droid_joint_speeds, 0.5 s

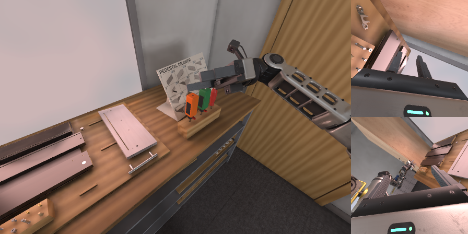R joints 55 49 -44 97 145 -67 -27, 429 -93 380, -15 98 -8, 77 7 -64, 110. L joints -40 20 31 142 -21 -80 154, 227 527 165, 30 83 -46, 14 44 89, 38. Torso joints 479. Base. Camera 124 -9 540, 75 -8 -66, -10 -99 0

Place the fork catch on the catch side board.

[0.00, 0.00, 0.00, 0.00, 0.00, 0.00, 0.00, 0.00, 0.21, 0.03, 0.36, -0.11, 0.78, -0.44, -0.12, 0.65, 0.001, 0.000, 0.000, 0.000]
